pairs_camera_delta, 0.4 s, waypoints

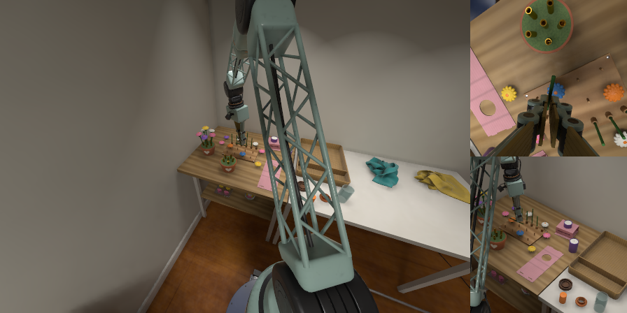R 48 -103 1039, 17 78 60, -54 -43 72, 4. Base. Head -28 40. Camera 740, 0 -77 -64

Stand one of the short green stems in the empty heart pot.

position x=-74 y=+18 z=-67 rotation rx=-18.0 ry=-18.1 rz=+15.7 grip=-4 | base forward=+0 left=+0 turn_left=+0.0
